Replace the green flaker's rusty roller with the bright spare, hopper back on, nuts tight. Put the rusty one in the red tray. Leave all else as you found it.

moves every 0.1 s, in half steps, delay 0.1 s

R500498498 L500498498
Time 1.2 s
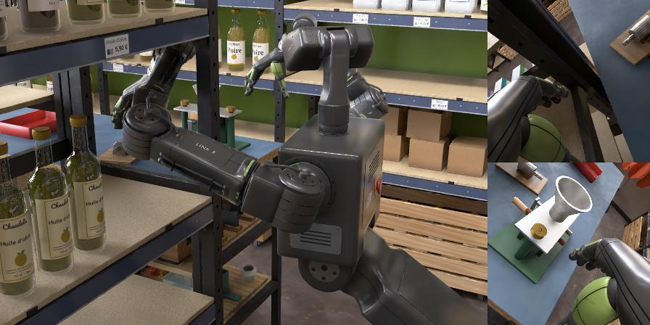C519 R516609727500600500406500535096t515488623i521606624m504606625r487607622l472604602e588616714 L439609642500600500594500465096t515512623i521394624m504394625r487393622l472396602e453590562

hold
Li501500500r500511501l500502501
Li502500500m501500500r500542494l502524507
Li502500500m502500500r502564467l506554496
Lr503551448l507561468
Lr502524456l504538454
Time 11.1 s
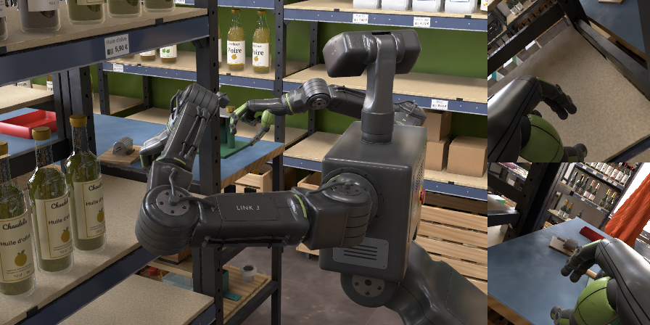C519 R499626675448585493417451527040t515519624i524574625m506575626r490540566l479539560e612622698 L460622583502599511583505444040t515481625i523426626m507426626r490460566l479461560e470606493

hold
R498496498 L498498498
hold
R500496498 L500498498
L500498498
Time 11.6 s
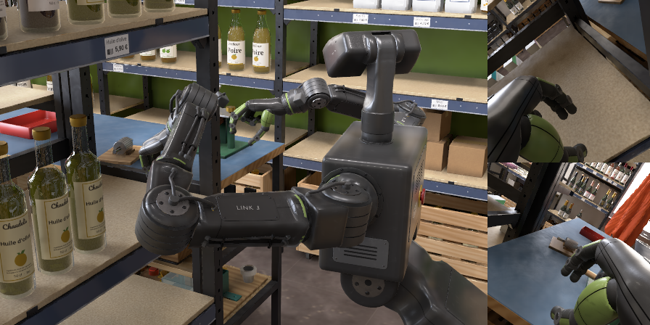C519 R499625675448585493417451527040t515519624i524574625m506575626r490540566l479539560e612622698 L460622583502599511583505444040t515481625i523426626m507426626r490460566l479461560e470606493

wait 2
B498498502
B495494507
B491489513
B488485517
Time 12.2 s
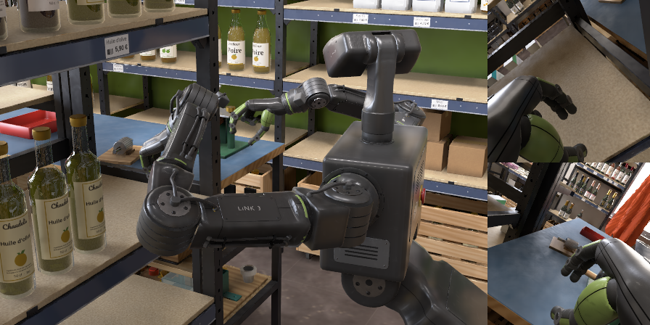C519 R499625675448585493417451526040t515519624i523574625m506575626r490540566l479539560e612622700 L461622582502599511583505445040t515481625i523426626m507426626r490460566l479461560e474606493

B484481522
B481476527
B477472532
B475469535
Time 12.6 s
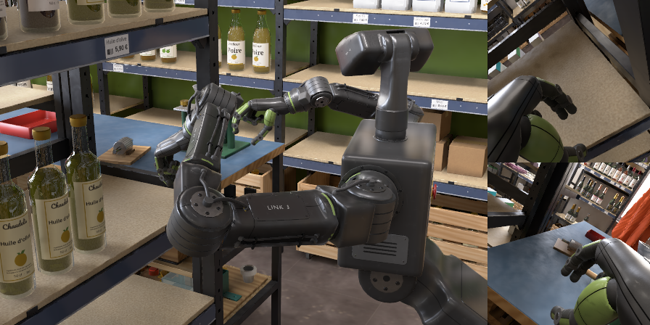C519 R502625675449585489415451520040t515519624i524574625m506575626r490540566l479539560e612622710 L470622580501599511587505451040t515481625i523426626m507426626r490460566l479461560e491606492

B472465539
B470461544
B467457548
B465454551
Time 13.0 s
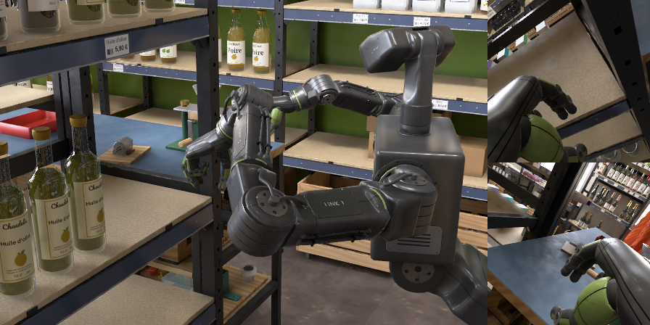C519 R506625677450585483413451510040t515519624i523574625m506575626r490540566l479539560e611622725 L487622578499599511592505462040t515481625i523426626m507426626r490460566l479461560e519606493

B463452554
B461450557
B459447559
B458445561
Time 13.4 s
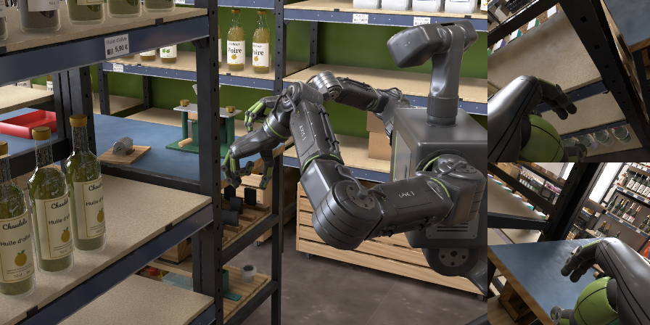C519 R512625679454585475413451495040t515519624i523574625m506575626r490540566l479539560e607622745 L509622579498599511597505478040t515481625i523426626m507426626r490460566l479461560e556606501

B457443563
B456442565
B455441566
B455440566
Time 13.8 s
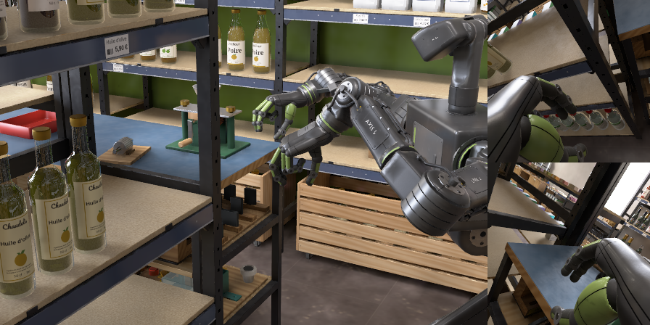C519 R518625684459585467415451479040t515519624i523574625m506575626r490540566l479539560e599622766 L534622585495599510600505497040t515481625i523426626m507426626r490460566l479461560e595606517

B455440566
B456440566
B456441566
B456442565
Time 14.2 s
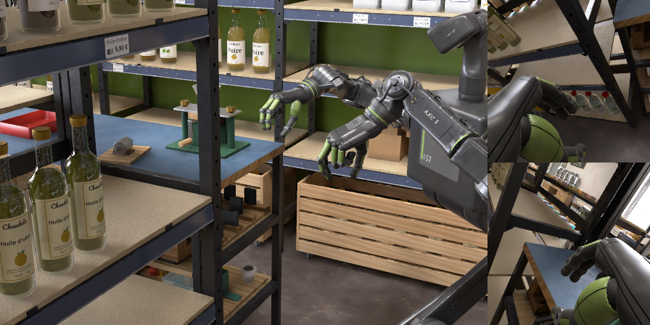C519 R522625689466585460420451464040t515519624i523574625m506575626r490540566l479539560e589622782 L555622594494599509599505514040t515481625i523426626m507426626r490460566l479461560e623606535

B457443563
B458445561
B459447560
B461449557
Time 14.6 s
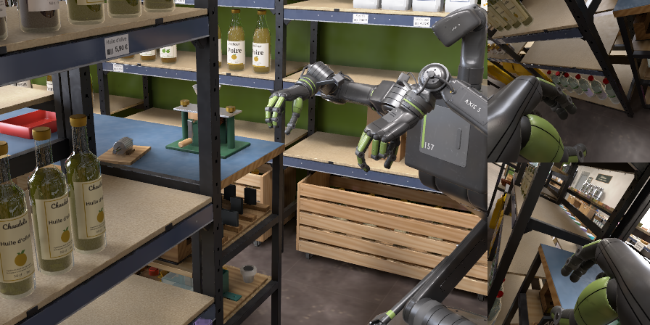C519 R526625696475585454430451448040t515519624i523574625m506575626r490540566l479539560e570622802 L579622610492599508593505535040t515481625i523426626m507426626r490460566l479461560e661606570

B463451554
B465454551
B467457548
B469461544
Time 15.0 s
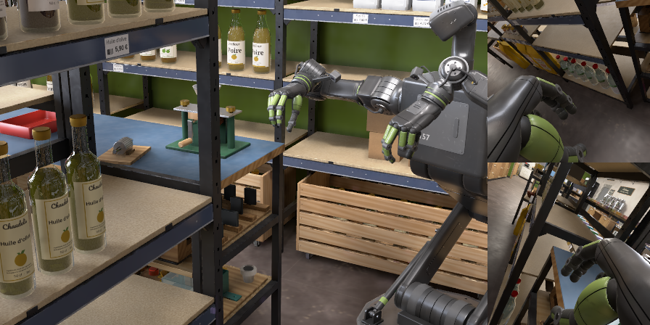C519 R528625701483585450439451438040t515519624i524574625m506575626r490540566l479539560e555622813 L594622626491599506587505550040t515481625i523426626m507426626r490460566l479461560e681606598

B471465540
B474468537
B478472532
B481476527
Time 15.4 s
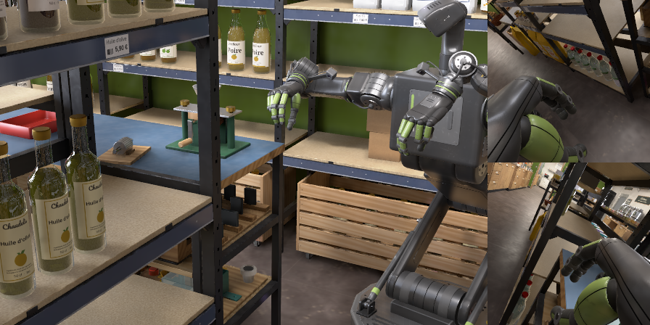C519 R529625705489585448447451431040t515519624i524574625m506575626r490540566l479539560e543622820 L604622638490599505580505560040t515481625i523426626m507426626r490460566l479461560e692606620

B484480522
B487485518
B491489513
B495493508
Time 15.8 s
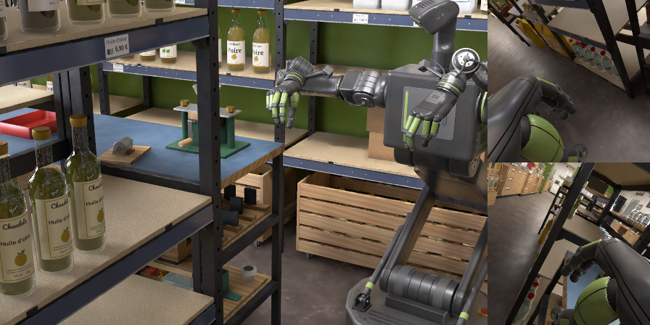C519 R529625708492585448451451428040t515519624i523574625m506575626r490540566l479539560e537622822 L608622645490599504576505565040t515481625i523426626m507426626r490460566l479461560e697606631

hold
hold
hold
hold
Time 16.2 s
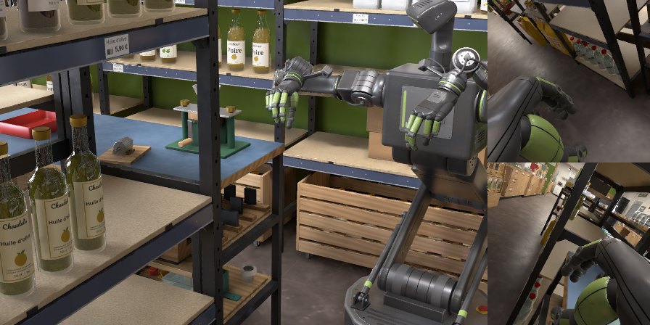C519 R529625708493585448452451427040t515519624i523574625m506575626r490540566l479539560e536622822 L608622646490599504576505565040t515481625i523426626m507426626r490460566l479461560e697606632

hold
hold
R502490500e500492500 L502492500e500492500
R502478498e500478500 L502478498e500480500
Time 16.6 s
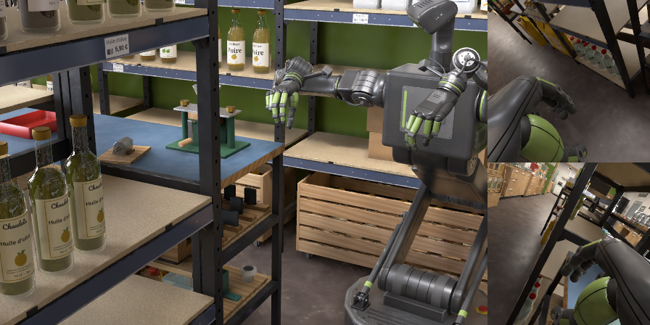C519 R529625708493585448452451427040t515519624i524574625m506575626r490540566l479539560e536622822 L608622646490599504576505565040t515481625i523426626m507426626r490460566l479461560e697606632

R502464498e500466500 L502464498e500466500
R502454498e500456500 L502456498e500456500
R502444500e498452498 L502446500e498450500
R502444500e498452498 L502444500e498450500
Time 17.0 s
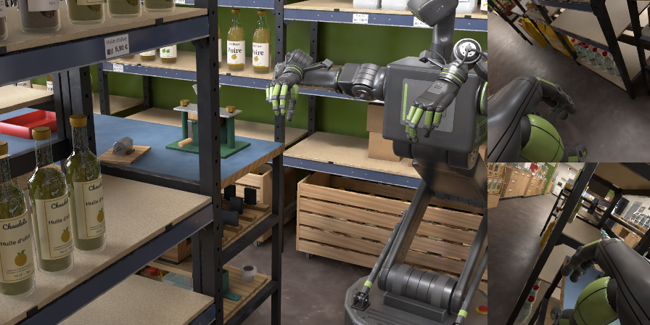C519 R529617708493585448452451427040t515519624i523574625m506575626r490540566l479539560e536613822 L608614646490599504576505565040t515481625i523426626m507426626r490460566l479461560e697597632

R502448500e498452500 L502448500e498452500
R502454500e500456500 L502454500e500456500
R502458500e500458500 L502458500e500458500
R500458500e500460500 L502458498e500460500
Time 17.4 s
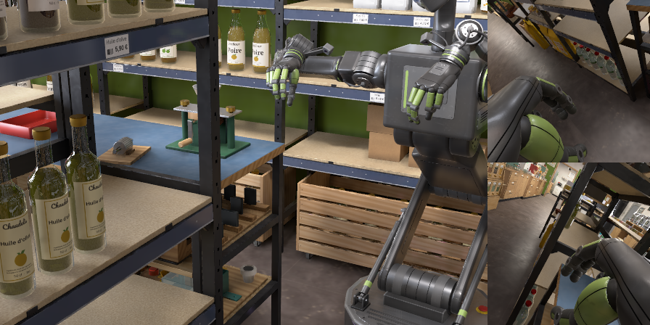C519 R529607708493585448452451427040t515519624i523574625m506575626r490540566l479539560e536605822 L608604646490599504576505565040t515481625i523426626m507426626r490460566l479461560e697589632

R502458498e500460500 L502460498e500460500
R502454498e500458498 L502456500e500456500
R502454500e500454500 L502454500e500454500
R502454500e500456502 L502454500e500456500
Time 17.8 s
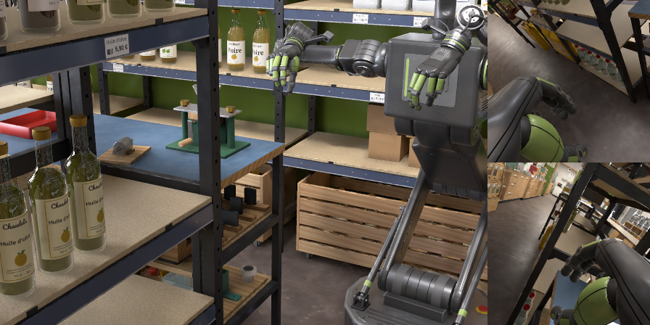C519 R529598708493585448452451427040t515519624i523574625m506575626r490540566l479539560e536596822 L608595646490599505576505565040t515481625i523426626m507426626r490460566l479461560e697580632

R502458500e500460500 L502460500e500460500
R502466500e502464502 L502468500e502464500
R502480500e504474504 L502482500e504476500
hold
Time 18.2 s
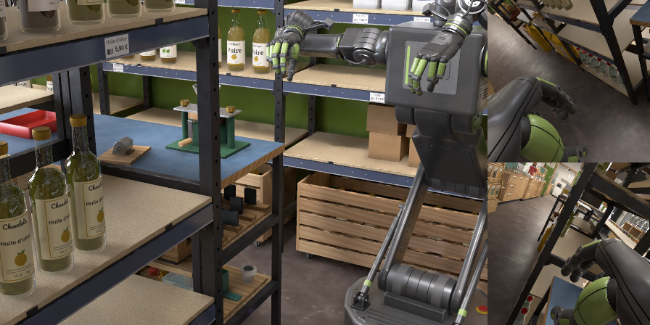C519 R529589708493585448452451427040t515519624i523574625m506575626r490540566l479539560e536586822 L608586646490599504576505565040t515481625i523426626m507426626r490460566l479461560e697570632

L504498500
hold
hold
hold
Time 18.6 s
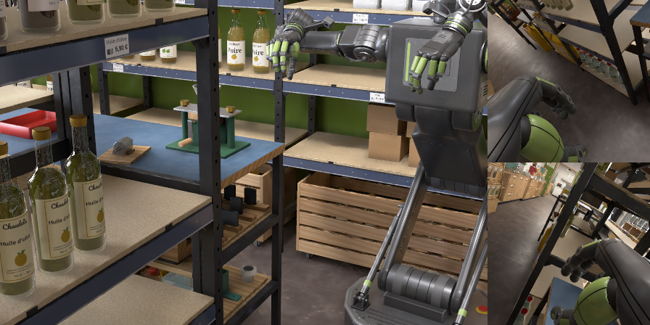C519 R529589708493585448452451427040t515519624i523574625m506575626r490540566l479539560e536586822 L608586646490599505576505565040t515481625i523426626m507426626r490460566l479461560e697570632

B500499500
B500496500
B499490501
B499484501
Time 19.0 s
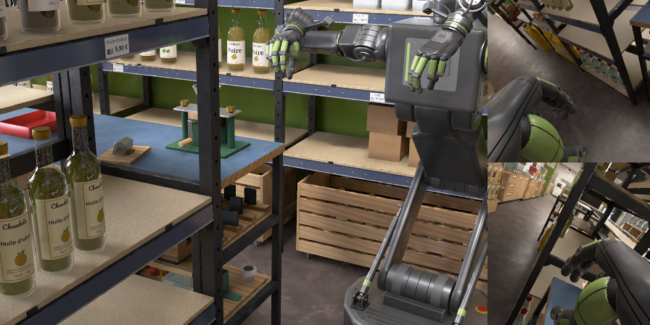C519 R528589708493585448452451427040t515519624i524574625m506575626r490540566l479539560e534586823 L607586646490599505576505565040t515481625i523426626m507426626r490460566l479461560e696570634

B499478502
B499473502
B498468503
B498463503
